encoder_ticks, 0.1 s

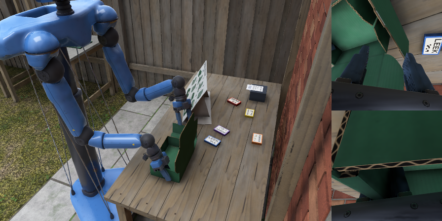R joints -17 5 89 -14 -65 18, 566 -116 25, 52 -7 -85, -2 100 -10, 17. L joints 5 11 109 19 -103 -34, 539 181 161, 29 -30 -91, 60 80 -7, 58. Torso joints 705. Base. Camera 954 -925 1057, -36 74 -57, 91 41 -4
1850,2104,3058,1884,1306,2249,17,2100,2168,3289,2265,877,1666,58,705,0,0,2048

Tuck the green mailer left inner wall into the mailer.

1844,2102,3047,1865,1324,2266,14,2167,2141,3290,2329,934,1771,59,705,0,0,2048
